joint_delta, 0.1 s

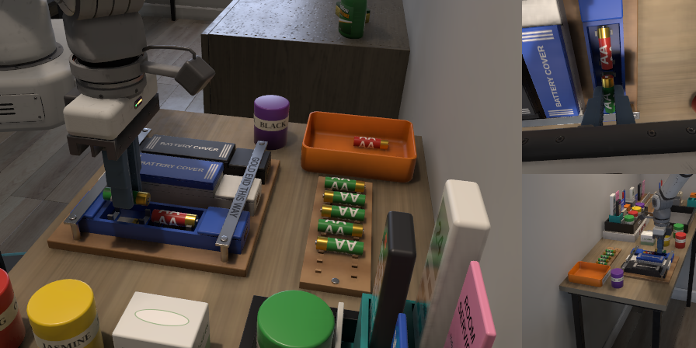R joints 64 31 110 0 40 -44, 282 -450 58, 0 0 -100, -33 -94 0, 13. Torso joints 451. Camera 350 -929 376, 14 83 -53, 99 -15 2

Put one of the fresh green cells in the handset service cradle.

R500504500500496500487
